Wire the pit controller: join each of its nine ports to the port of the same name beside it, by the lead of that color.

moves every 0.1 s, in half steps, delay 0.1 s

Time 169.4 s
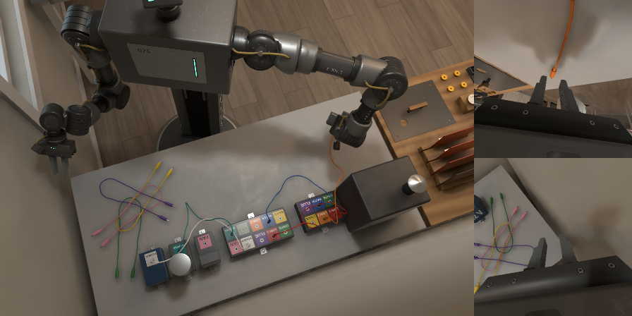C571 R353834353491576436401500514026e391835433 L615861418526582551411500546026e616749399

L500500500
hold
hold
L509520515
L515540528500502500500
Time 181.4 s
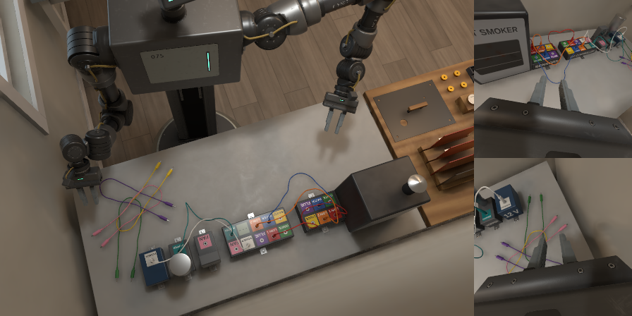C571 R385834324511576436401500484026e396835414 L592819390479557421403500525026e616722466

B500500552
B500500538
R498502498 L497500496 B500500523
R496502499
L499498494
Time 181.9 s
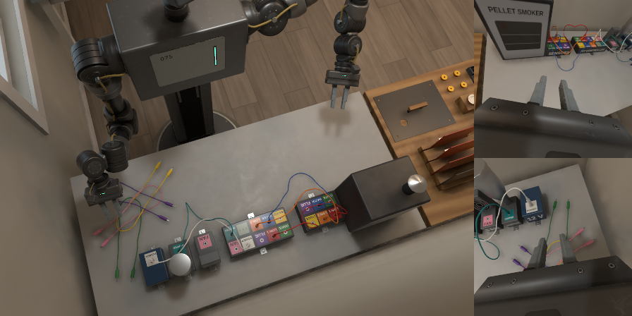C571 R404834314520576439405500469026e403835403 L599819410491557418401500510026e610722492

R498500500
hold
hold
hold
hold
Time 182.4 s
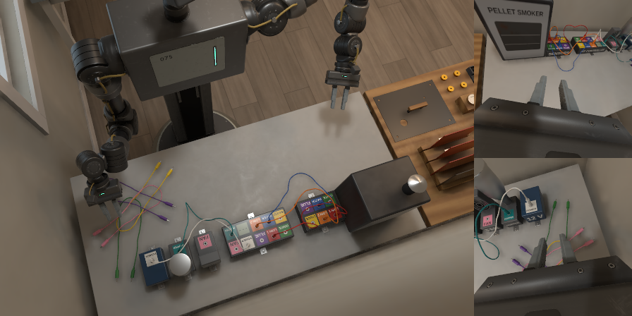C571 R403834315520576438405500469026e403835403 L599819409491557419401500511026e610722492

hold
R500500498500500502500
R497498496499496506500
R494498491496490515500e496500499
R491496485494484523500e496500499
R492494477491480532500e492500499
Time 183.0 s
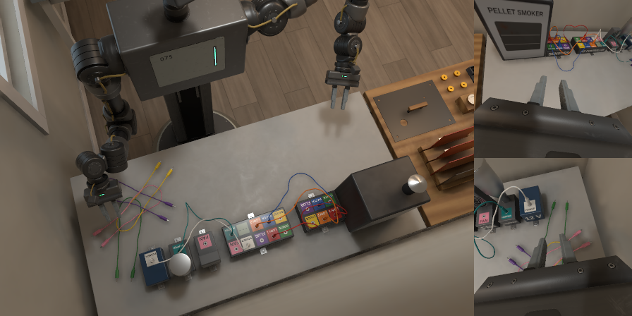C571 R402834313517577438407491464026e402835403 L599819409491557419401500511026e610722492

R493488471489474540500e486500498
R498484464484466549500e483498497
R505480459481460556500e479498497
R517476455477454559500e477498498
R530472452476448561500e477498496
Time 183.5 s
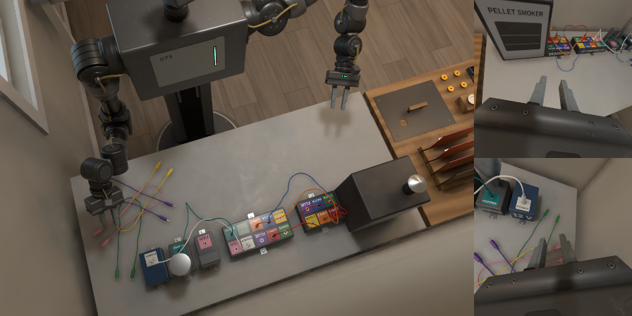C571 R403830304504572431435450443026e396834402 L599819409491557419401500511026e610722492

R547470452472440564500e477496494
R566472456471434568500e473498496
R578474467469428568500e467496497
R588480481467422568500e461494498
R593488499469420568500e455492497
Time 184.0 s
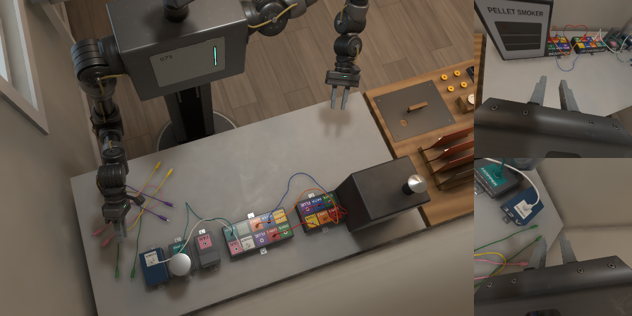C571 R416824294508558419502419441026e390833400 L599819409491557419401500511026e610722492

R582498515470416572500e442488495
R565506528470416576500e432482493
R550518542472416576500e426478494
R542530554474418573500e426476492
R531538562479420568500e431476489
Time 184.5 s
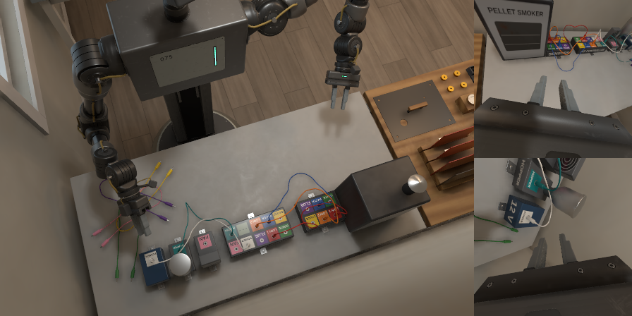C571 R434826301534551421582443498026e374829399 L599819409491557419401500511026e610722492

R521546565482424564500e437474488
R509550567487430557500e443474489
R499550565490436550500e450476490
R490544561493444542500e458478489
R487540553496452535500e464480490
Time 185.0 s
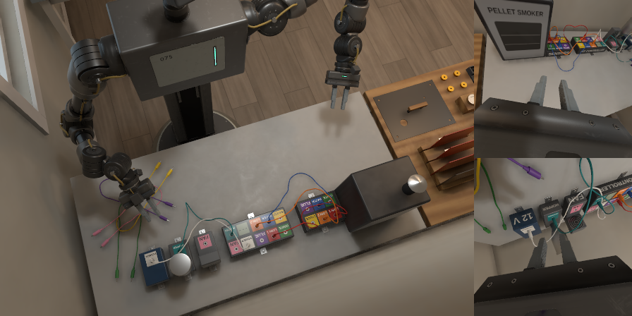C571 R436837317548563439584487553026e362824398 L599819409491557419401500511026e610722492

R487534545499462529500e470484491
R489524532499474520500e478488491
R491516522500484512500e487492494
R496508511501492506500e493496495
Re497498496
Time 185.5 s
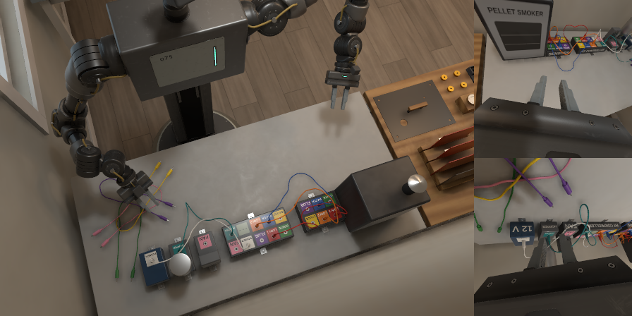C571 R434843324549571449572500569026e358822397 L599819409491557419401500511026e610722492

hold
hold
R500524498
R500550500
R500572502
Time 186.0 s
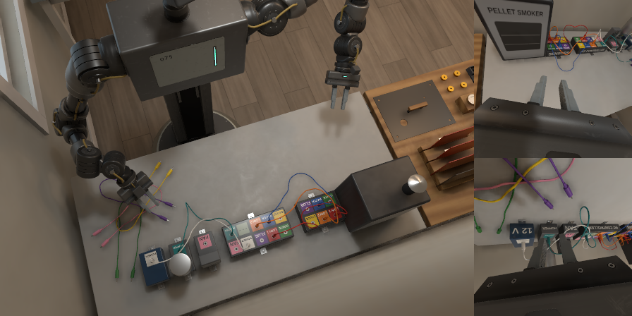C571 R434846324549571450572500570026e358822398 L599819409491557419401500511026e610722492

R500576500
R500566500
R498546500
R498522500
hold
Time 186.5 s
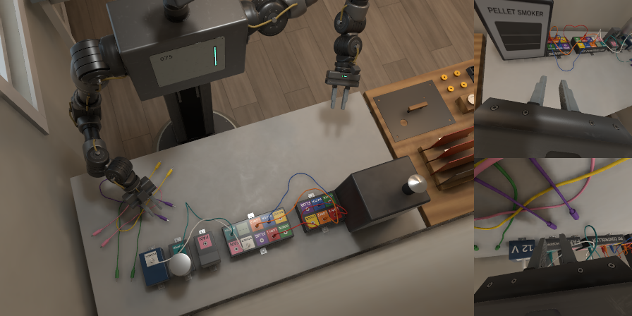C571 R434861324549571450572500570026e370828414 L599819409491557419401500511026e610722492

R500500500
hold
hold
R507508493505482507500
R514518487511464514500e469490390
R513528480514452520500e472482359
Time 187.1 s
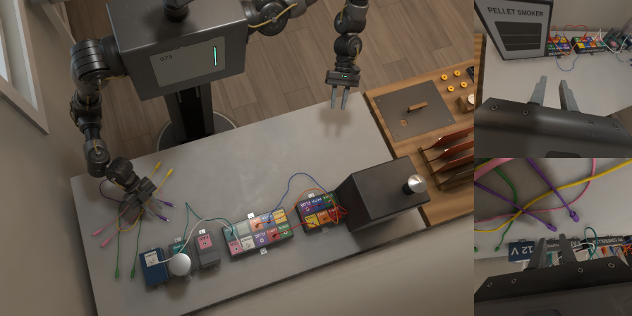C571 R435862324551573454566501575026e367827405 L599819410491557418401500511026e610722492

R513534482515450520500e478472360
R510534486511466514500e479472402
R507534495505484507474e491486457
R504522501
hold
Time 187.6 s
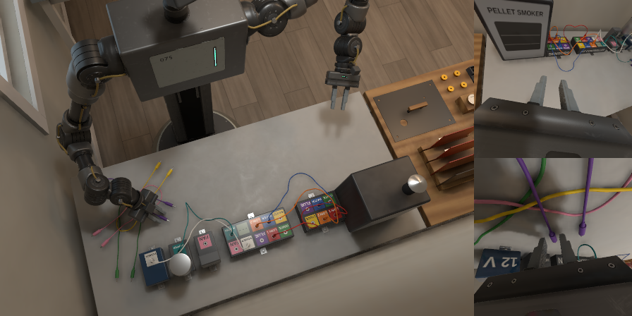C571 R438870321552582475543500590018e364823386 L599819409491557419401500511026e610722492

R500500498
hold
hold
hold
hold
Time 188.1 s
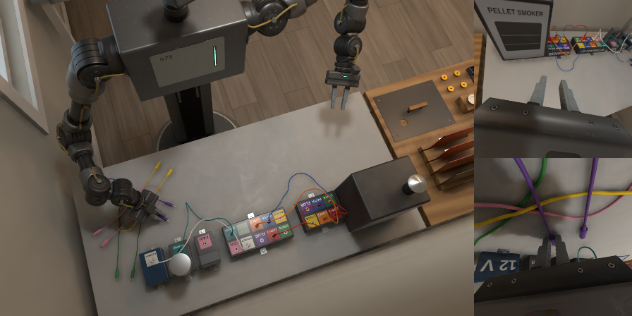C571 R438870320552582475543500590011e364823386 L599819409491557419401500511026e610722492

R502476500499500494500
R504448499498498490500
R506424497497496484500
R508410497495496481500e457466473
R508402499494494477500
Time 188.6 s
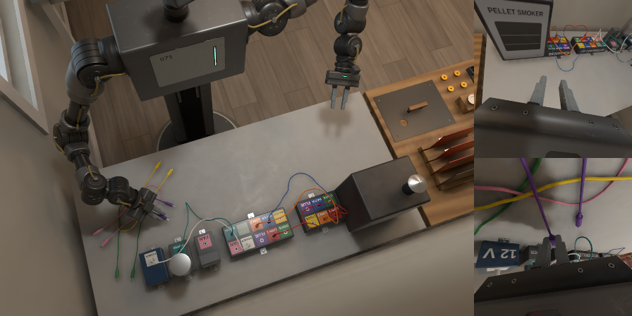C571 R439860320558577475542498591011e359819382 L599819409491557419401500511026e610722492

R508396499493492473500
R510390496492492465500
R512386496491490457500
R512382496487488449500
R512378496486488443500e493504530
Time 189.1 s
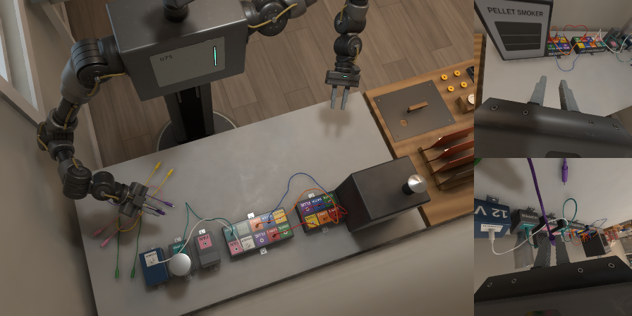C571 R441833320579556474535494594011e350813382 L599819409491557419401500511026e610722492

R512376496484488442500e507514527
R512374496484488440500e518520521
R511374494484490442500e527522514
R511376494486490441500e537526506
R511376494484490440500e548530498
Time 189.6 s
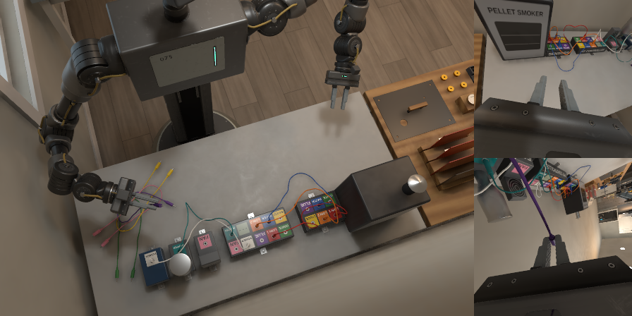C571 R444801319597509479522493597011e354817386 L598819409491557419401500511026e610722492

R509376494484490440500e559534492
R509378492484492442500e571534486
R509382494486492443500e580534480
R507406495488494453500
R506432497492496465500
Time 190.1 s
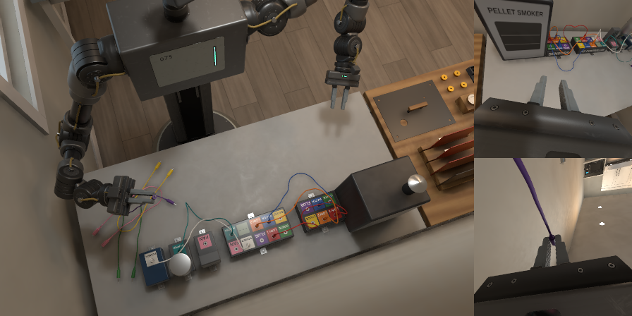C571 R446772318591460489511498599011e370825382 L598819409491557419401500511026e610722492

R502464498495498481500
hold
hold
hold
hold
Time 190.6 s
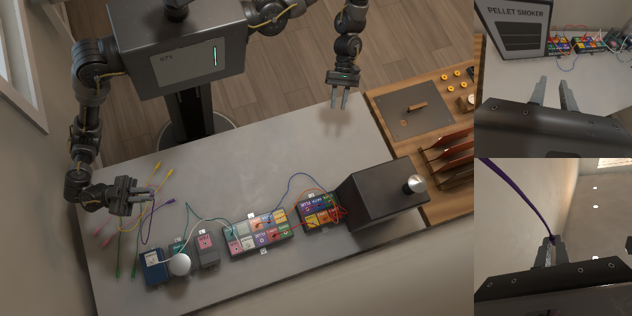C571 R446765317586450492510500600011e374826381 L598819409491557419401500511026e610722492

hold
hold
hold
hold
hold
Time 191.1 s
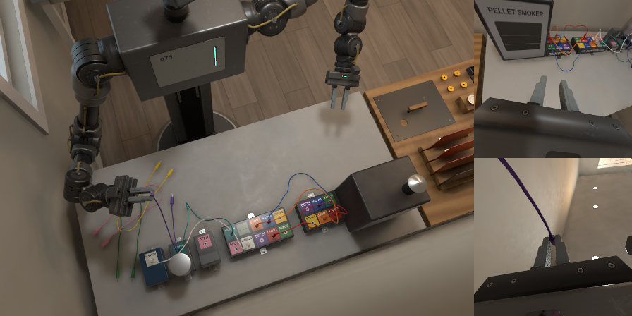C571 R446765317586450491510500600011e374826381 L599819409491557419401500511026e610722492

hold
hold
hold
hold
hold
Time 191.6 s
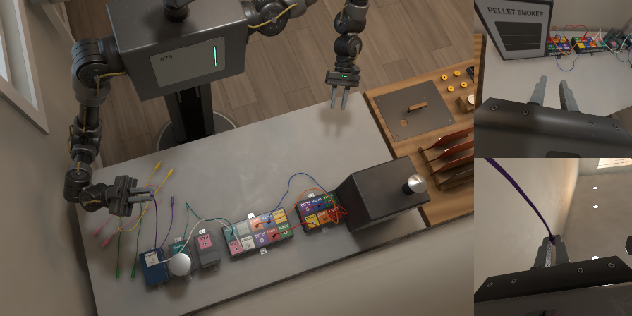C571 R446765317586450491510500600011e374826381 L599819409491557419401500511026e610722492

hold
hold
hold
hold
hold
